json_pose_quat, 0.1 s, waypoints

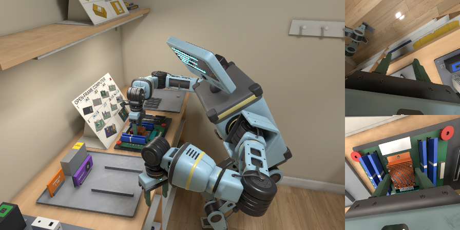R 525 -116 66, 0 0 -100, -33 -94 0, 66. L 459 411 112, 0 0 -100, 89 46 1, 58. Base. Camera 492 1002 786, -12 -86 -50, -99 13 2
{"right": {"position": [0.525, -0.116, 0.066], "rotation": [0.002, 0.986, -0.169, 0.001], "gripper": 0.066}, "left": {"position": [0.459, 0.411, 0.112], "rotation": [0.002, 0.519, 0.855, 0.002], "gripper": 0.058}, "base": [0.000, 0.000, 0.000]}

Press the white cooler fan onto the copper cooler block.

{"right": {"position": [0.525, -0.116, 0.080], "rotation": [0.002, 0.986, -0.169, -0.001]}}
